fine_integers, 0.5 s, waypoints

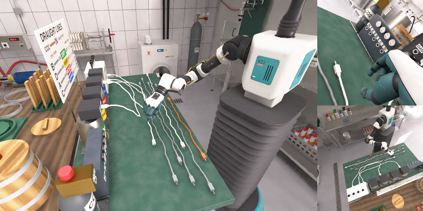R 452 -313 907, 31 2 -95, 89 34 30, 15, tips 15 25 125, 15 68 125, 6 43 74, -10 40 66, -22 39 59. Base. Camera 813 259 1444, -48 -67 -56, -81 59 -1
45155,-31291,90735,16499,23630,2898,1540,1499,2542,12470,1503,6822,12527,610,4342,7398,-977,3991,6593,-2151,3946,5932,0,0,0

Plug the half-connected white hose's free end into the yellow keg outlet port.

45143,-31314,90735,16492,23623,2919,1562,1484,2548,12472,1465,6878,12517,570,4378,7375,-979,3995,6576,-2134,3946,5935,1421,3527,-7
